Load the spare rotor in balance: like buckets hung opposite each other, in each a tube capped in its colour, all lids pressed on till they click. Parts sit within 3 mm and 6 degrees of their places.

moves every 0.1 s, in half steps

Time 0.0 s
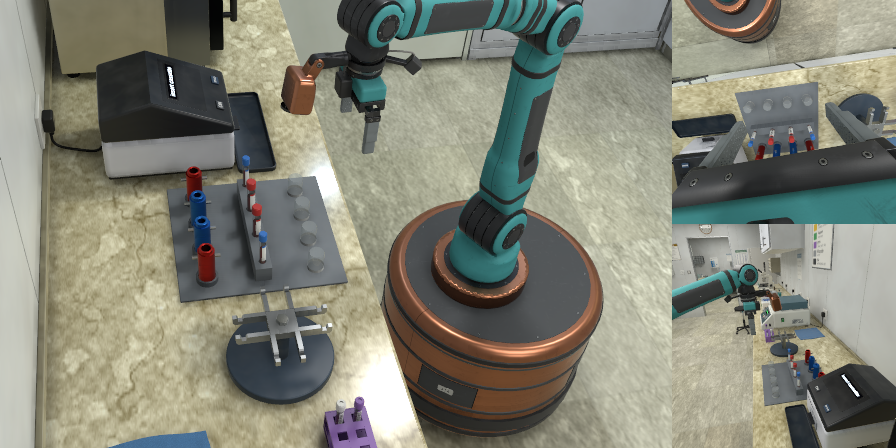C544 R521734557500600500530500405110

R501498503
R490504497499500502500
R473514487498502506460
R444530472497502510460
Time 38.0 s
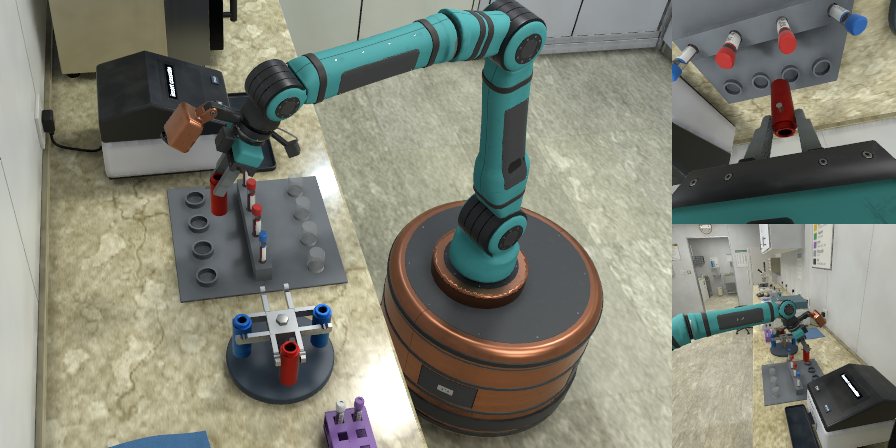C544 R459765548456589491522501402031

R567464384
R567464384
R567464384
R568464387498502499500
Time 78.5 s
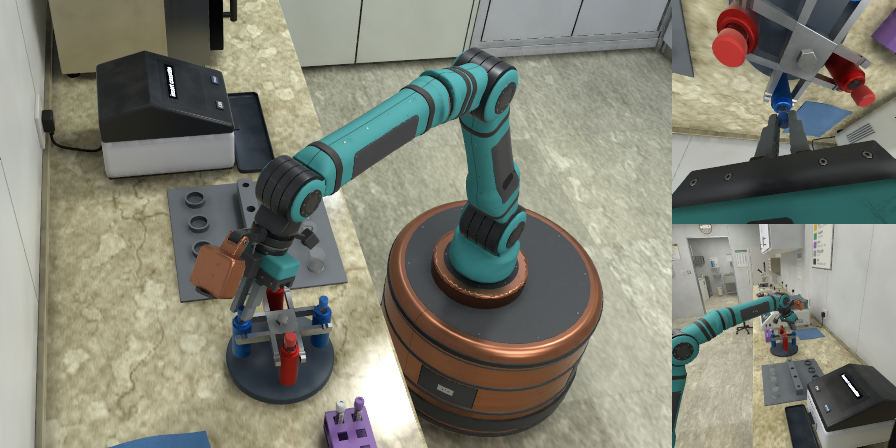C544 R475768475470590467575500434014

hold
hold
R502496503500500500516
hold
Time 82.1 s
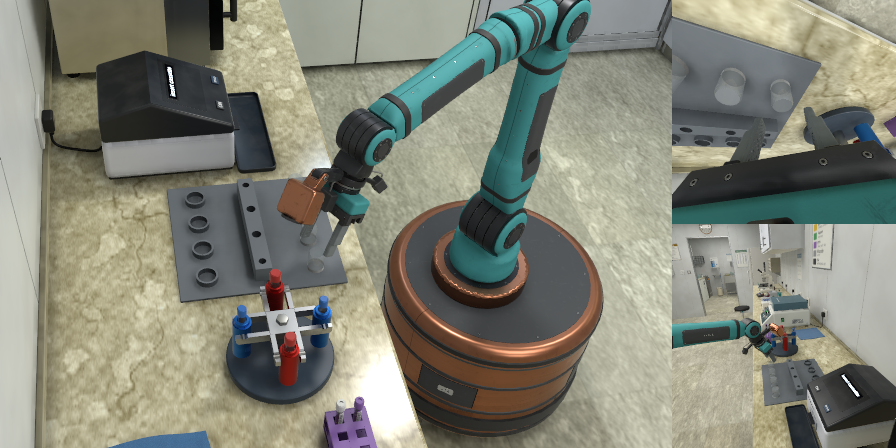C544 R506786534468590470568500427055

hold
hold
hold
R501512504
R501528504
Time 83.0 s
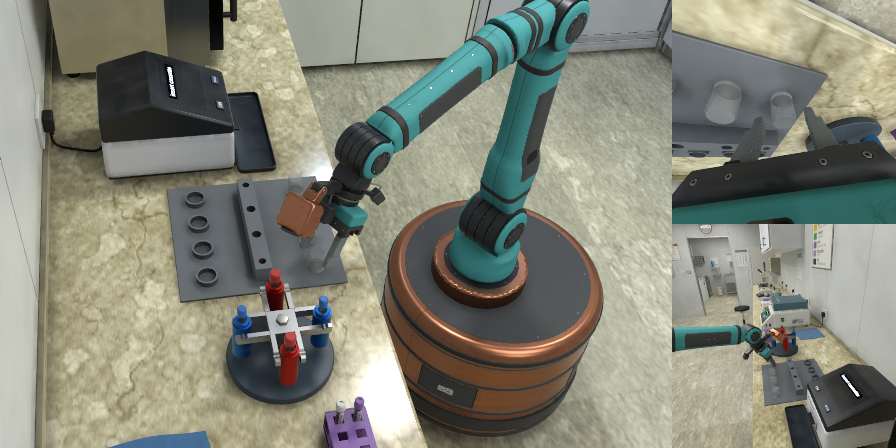C544 R506795534468590470568500427055

hold
hold
hold
R501498501500500500460
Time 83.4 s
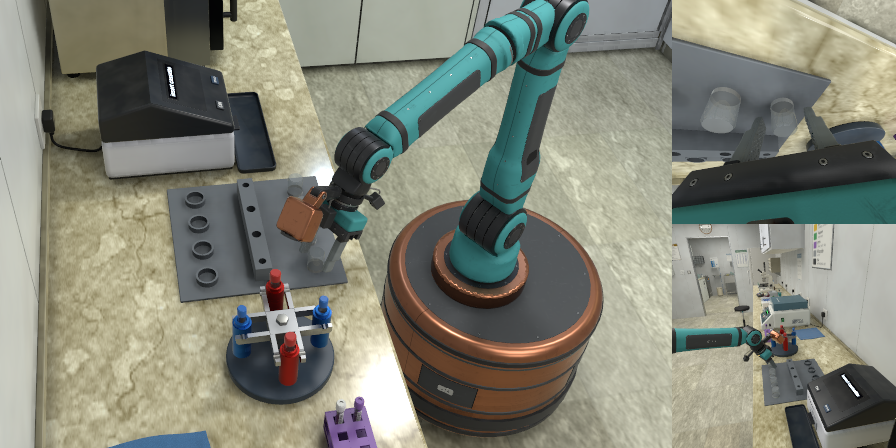C544 R506797534468590470568500427055

R501498501500500500460
R501498501500500500460
R501498501500500500468
R501494501
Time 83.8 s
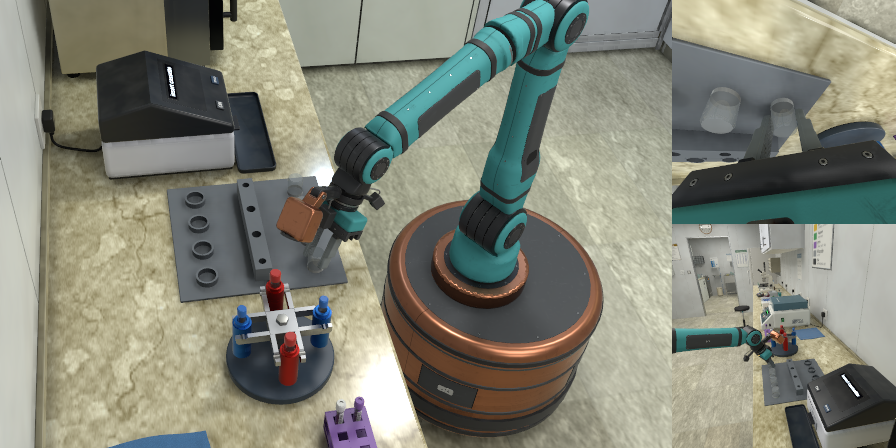C544 R506797534468590470568500427032

R501474501
R500448497500498500500
R499414484499496501500
R497392470500494500500
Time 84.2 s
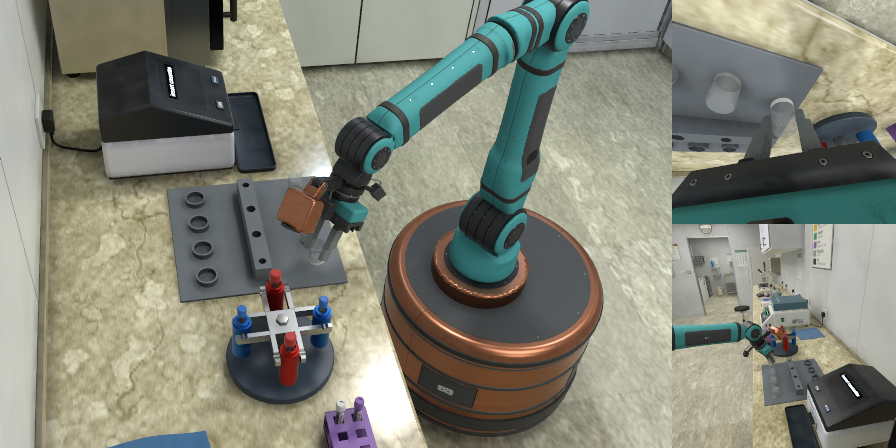C544 R506788532468590469569500428032

R494386446500492500500
R490390426500492500500
R486406406500492500500
R484418392498490501500
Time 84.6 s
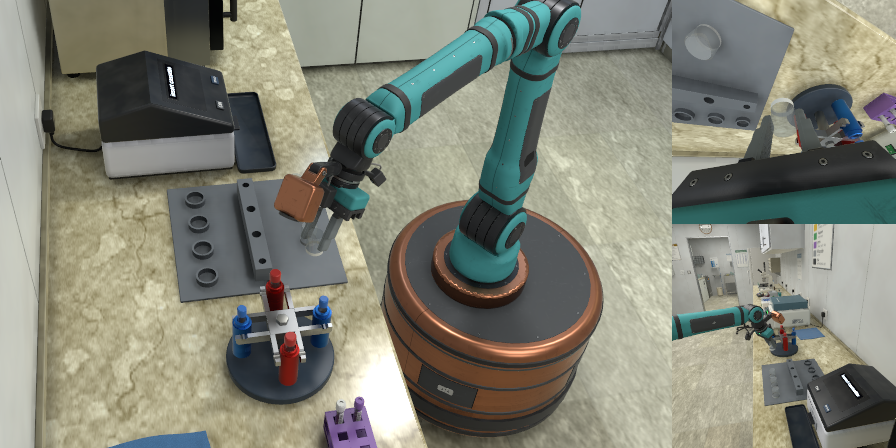C544 R505773522469590469572500431032

R483434384498490501500
R483444377498490501500
R482454374497490500500
R483460372499490498500
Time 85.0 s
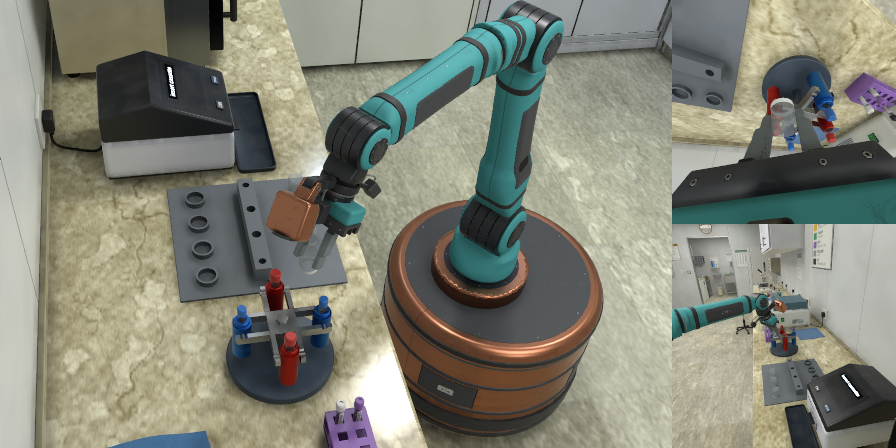C544 R501762499471590467576500435032

R482464372497490500500
R481464371498490501500
R481466372498492501500
R482468374498492501500
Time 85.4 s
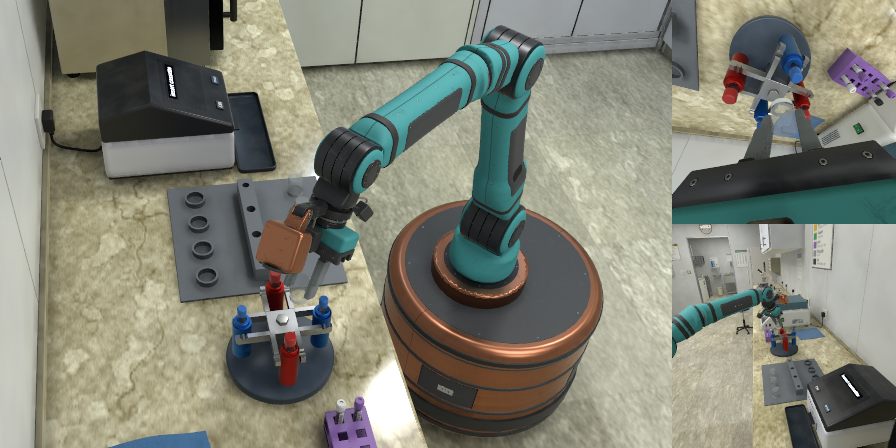C544 R498757480473590465579500439032

R485478390500492500500
R487490411
R492506443
R497516472498498501500
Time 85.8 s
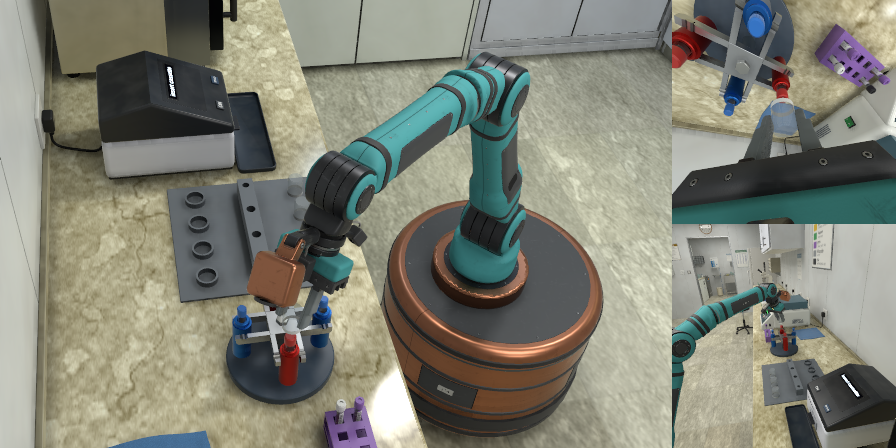C544 R496756463474590465581500442032

R499514491
hold
R501500502
hold
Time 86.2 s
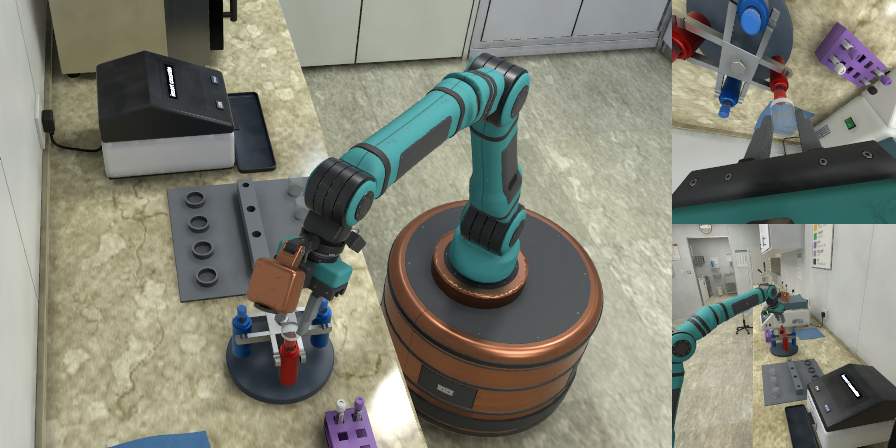C544 R495758462474590464582500442032

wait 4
R500496504
hold
hold
R502510503
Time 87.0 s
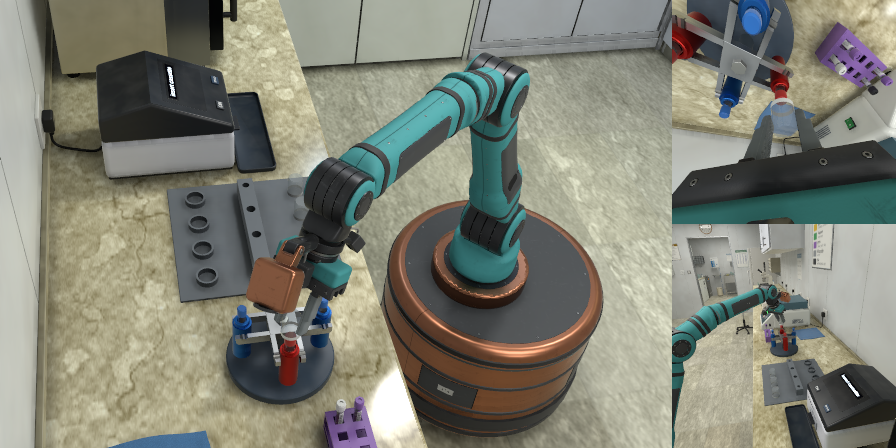C544 R495758462474590464582500442032

R501524502
R499538503
R499542503
R500538504
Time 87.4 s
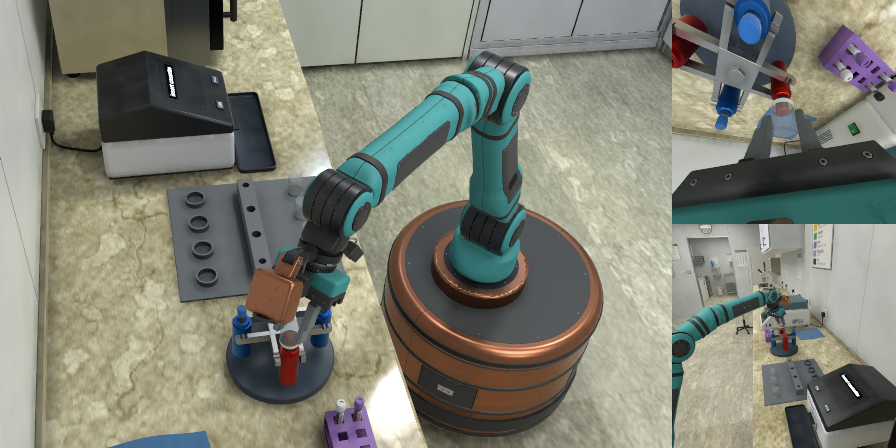C544 R495764462474590464582500442032

R502530503
R502524503
R501522502
R501526502
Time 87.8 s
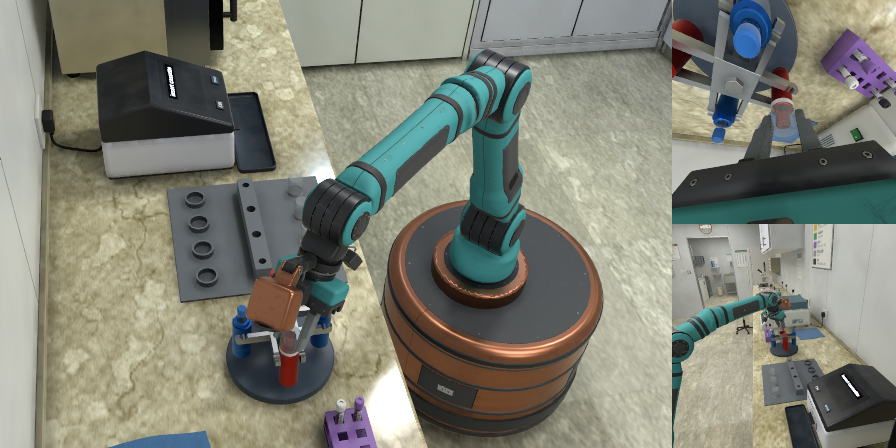C544 R495769462474590464582500442032

R500526500
R500526500
R498522501
R501508502
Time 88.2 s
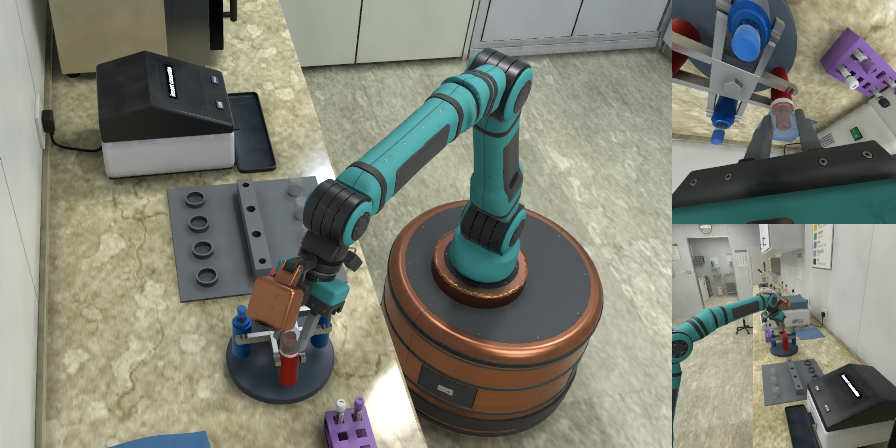C544 R495769462474589462582500442032

R501492502
R501490502
R502488503
hold
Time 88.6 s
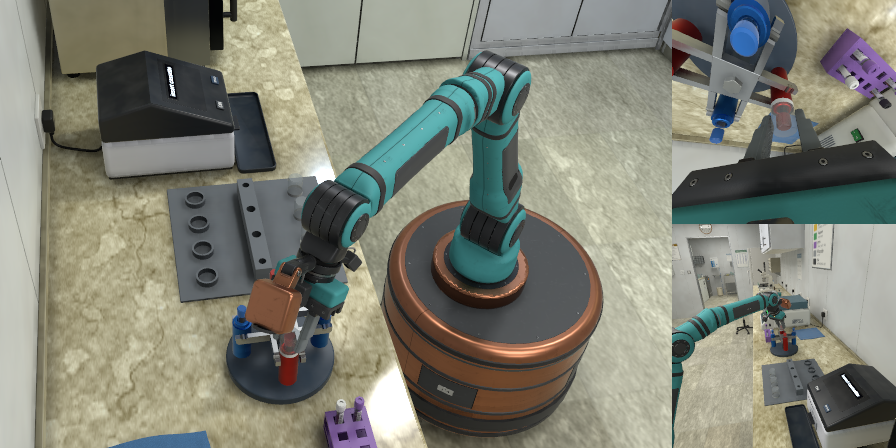C544 R495768462474590464582500442032

hold
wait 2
R500498504
R500502504
hold
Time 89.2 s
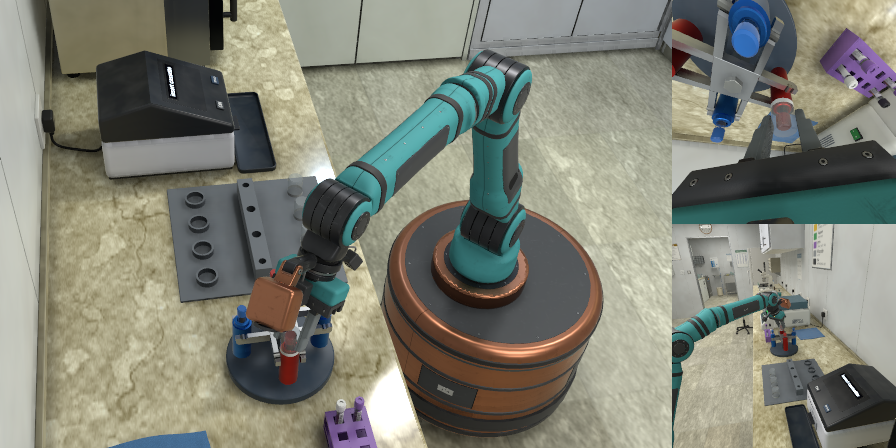C544 R495768462474590464582500442032

R500500504500500500515
hold
hold
hold
R501492502
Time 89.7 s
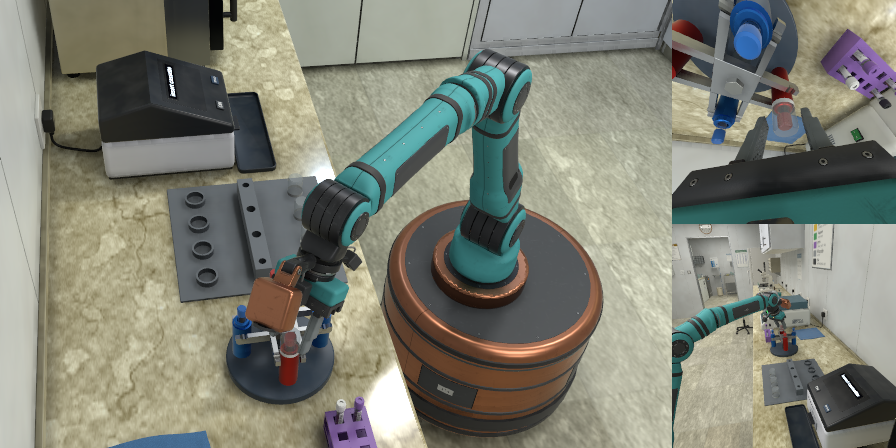C544 R495769463474590464582500442047

R501466502
R502434503
R502398508500504500500
R503374517500506500508
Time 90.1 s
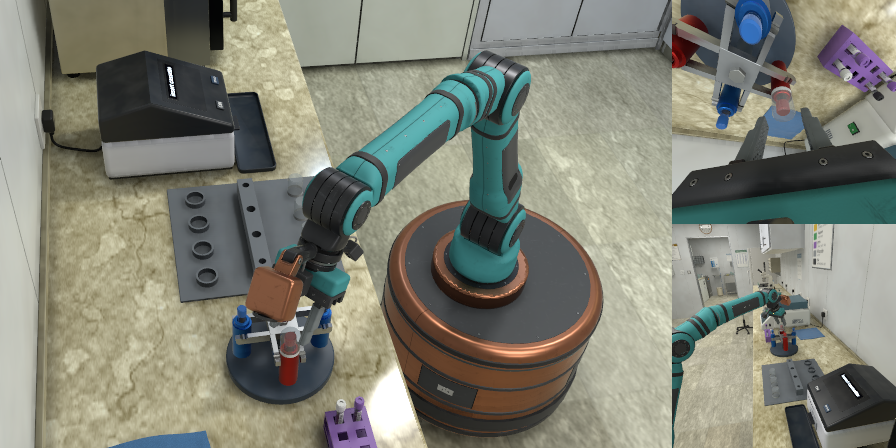C544 R495761463474590464581500442047

R504370542500508500500
R506380570500508500500
R509414603500510500500
R511452627500512500500
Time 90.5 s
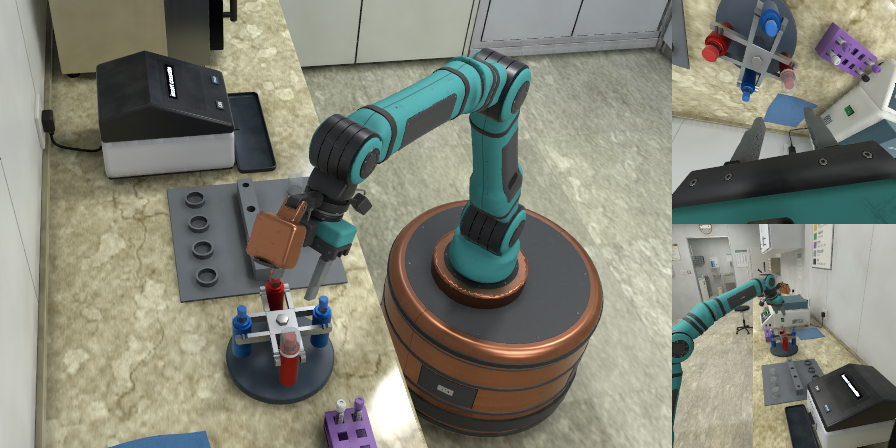C544 R496741472473590465579500438055

R514492638500512500500
R512522643500512500500
R513542639500512500500
R513556636500512500500
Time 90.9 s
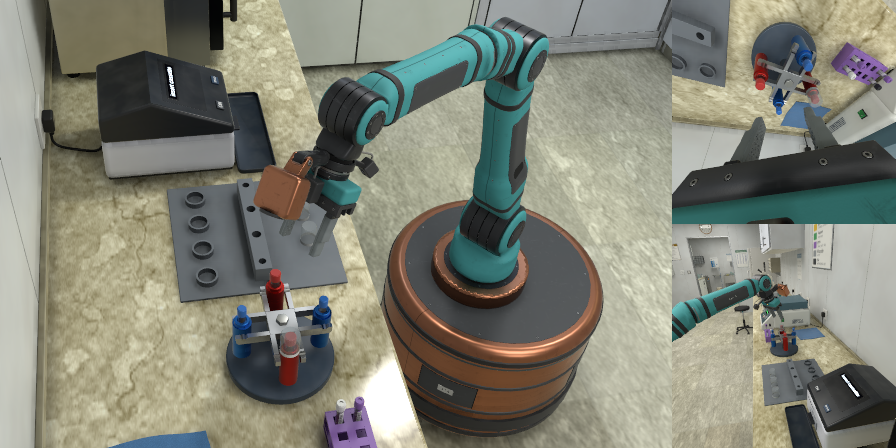C544 R498743494470590467574500433055

R514564634502512499500
R512568632503512500500
R513570630503512500500
R512570630501512502500
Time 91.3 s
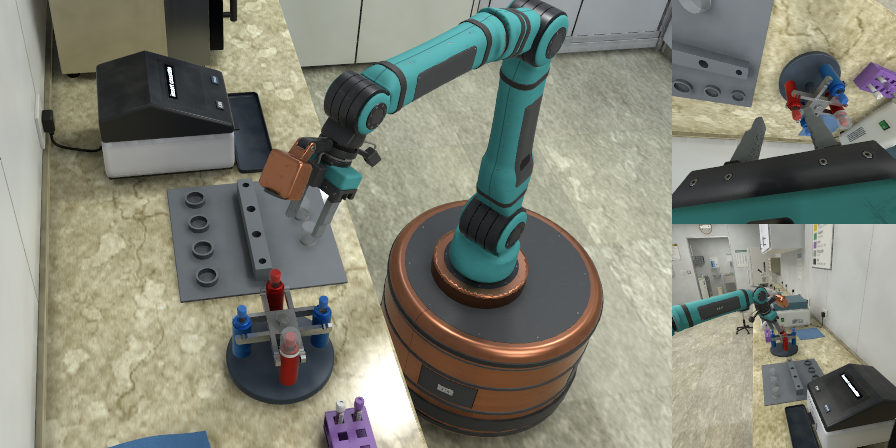C544 R499754516468590469569500428055

R513570631500512500500
R512570631500512500500
R512576628501510499500
R511582619501510499500
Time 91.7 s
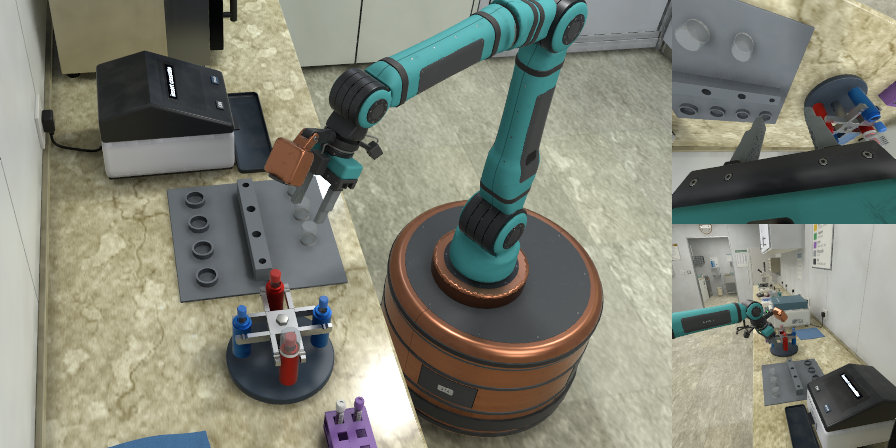C544 R501766537466590471564500424055

R510590599503510500500
R508592576501508501500
R506580546501506501500
R503560524
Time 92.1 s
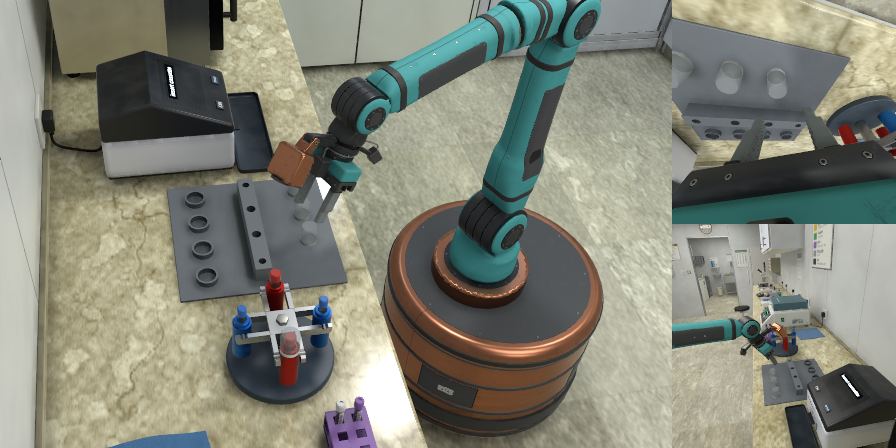C544 R502782551465590473561500421055

R503534508
hold
hold
R502498501
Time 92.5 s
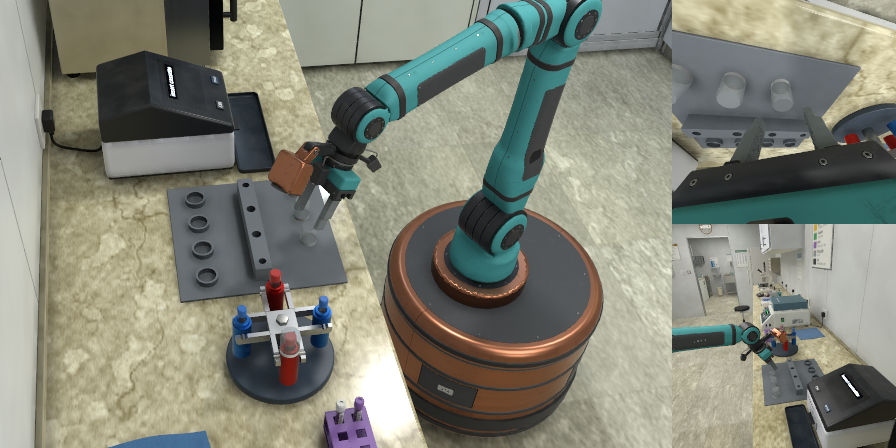C544 R502786552465590474560500420055

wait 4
R503498500
hold
hold
hold
R502514501
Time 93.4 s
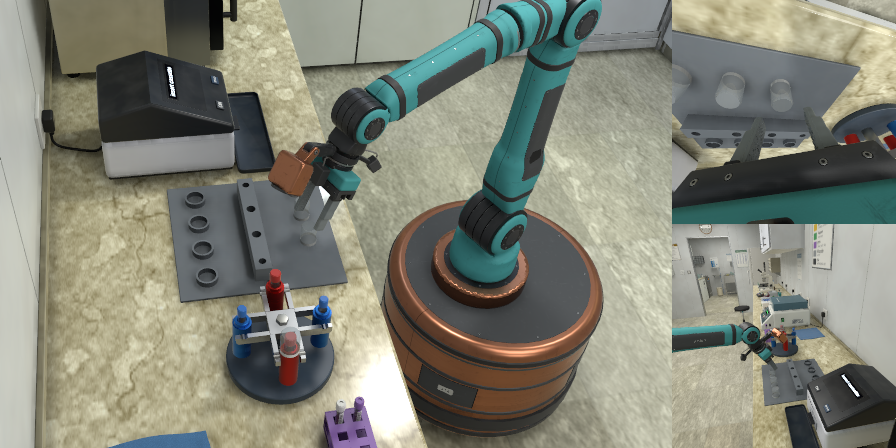C544 R502786552465590474560500420055

R502530501
R502548501
R502552501
R502544501
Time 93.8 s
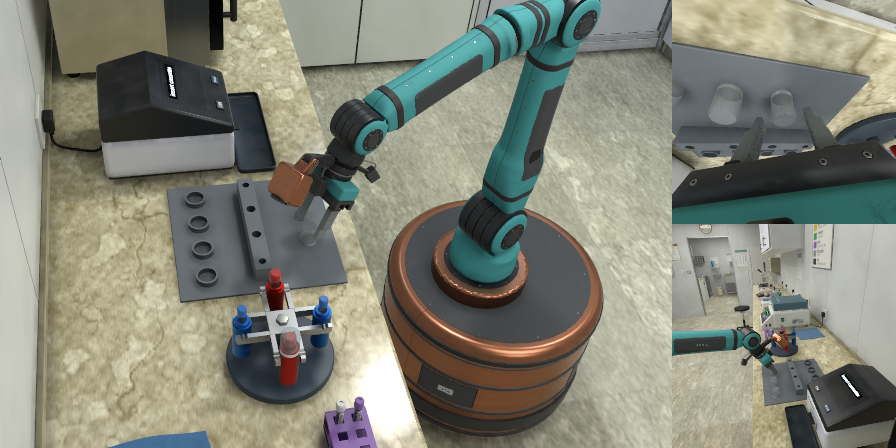C544 R502794552465590474560500420055

R502528501
R502514501
hold
hold
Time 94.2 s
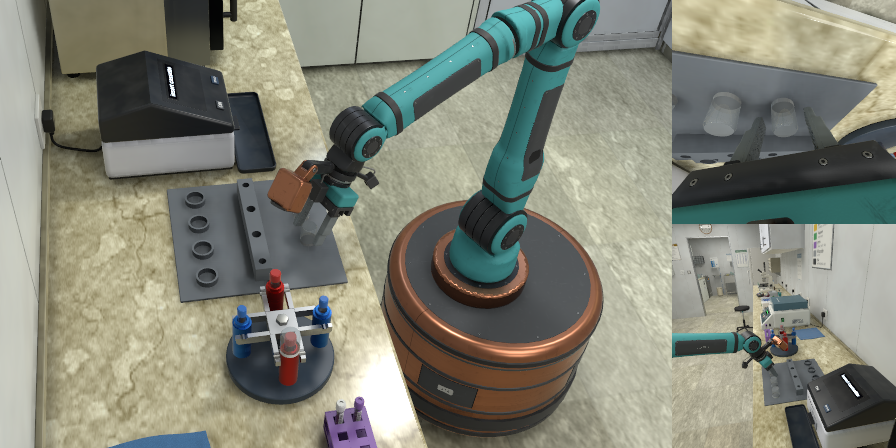C544 R502797552465590474560500420055

R502498501500500500460
R502498501500500500460
R502496501500500500460
R502496501500500500468
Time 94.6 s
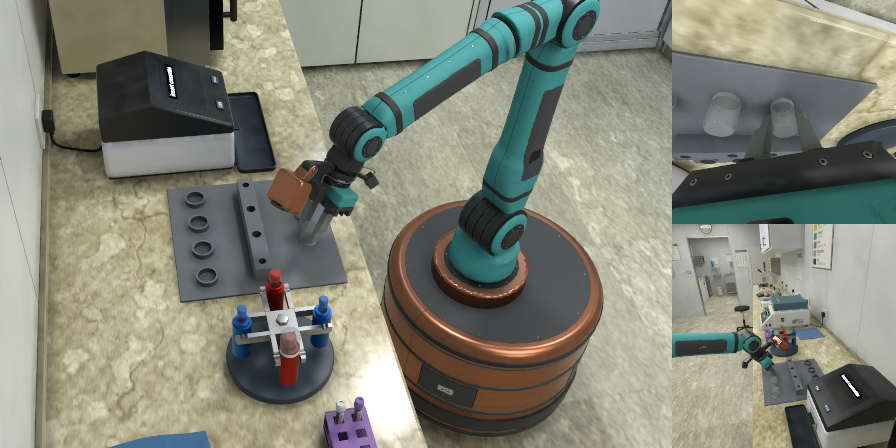C544 R502797552465590474560500420032

R502492501
R501474498
R501448496
R495418482500496500500
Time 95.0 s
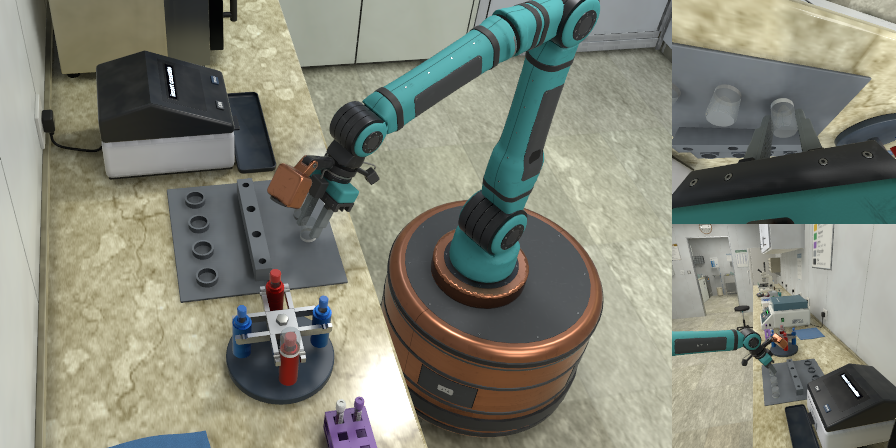C544 R502792551465590474560500420031

R491398465500494500500
R479390442500492500500
R473396422500494500500
R466408407500494500500
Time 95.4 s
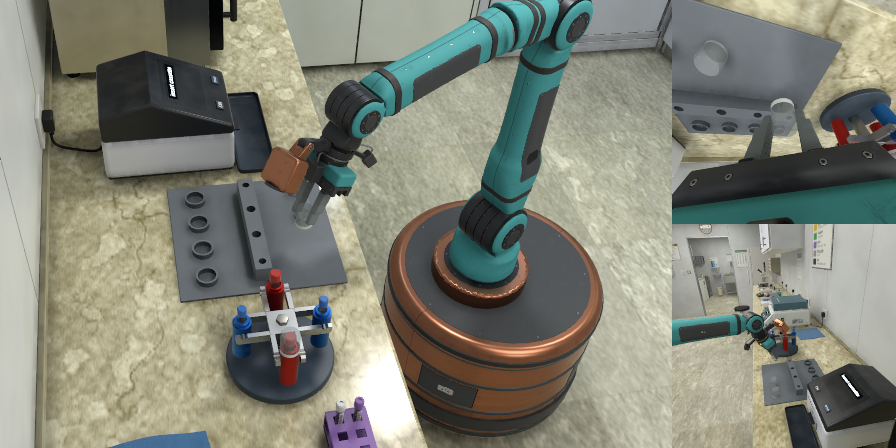C544 R499775541466590473563501423031

R464422395499492499500
R462434389497492500500
R459442385497490500500
R459446383499492501500
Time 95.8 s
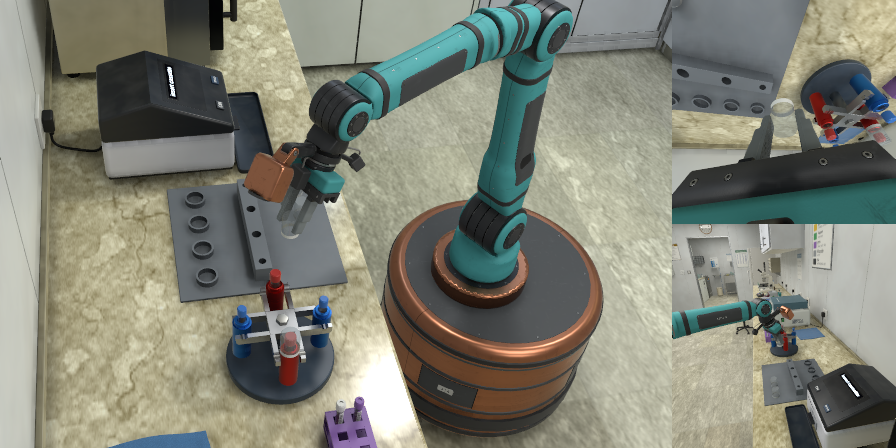C544 R492764523468590471567500426031

R459450381499492501500
R459450379499492501500
R457450381499490501500
R457450382
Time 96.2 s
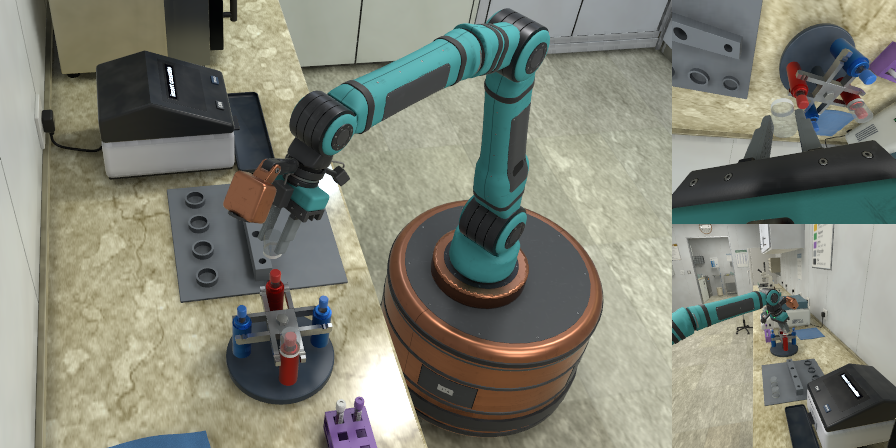C544 R486757505469590470570500429031

R457452383499492501500
R459458382498492501500
R460470385498492501500
R465498404
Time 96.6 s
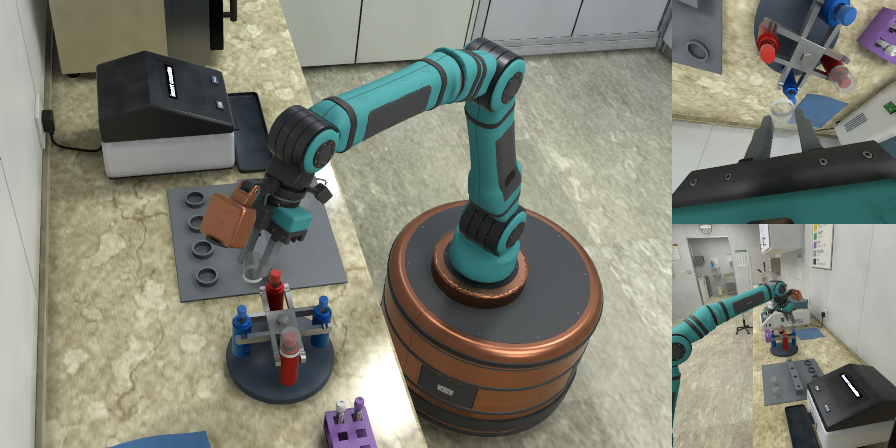C544 R479751485470590468573501432031

R473526429499496498500
R486540460499496498500
R494538482
R499526496498498501500
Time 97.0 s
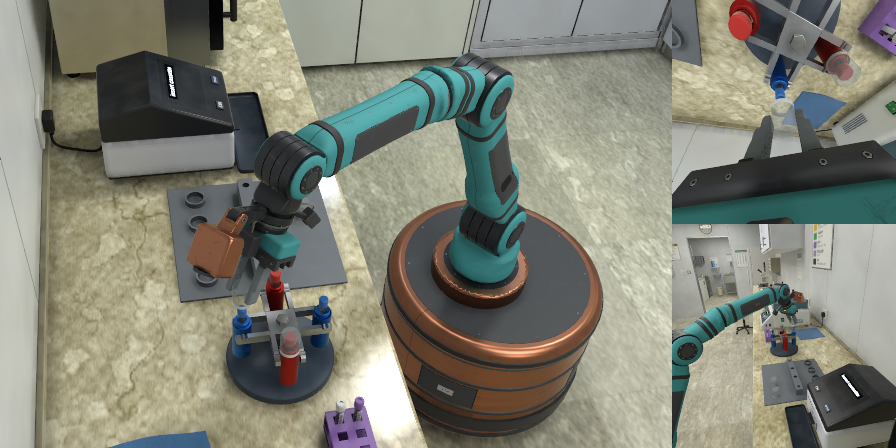C544 R475756475471590468575500433031

hold
hold
hold
hold
R501510504
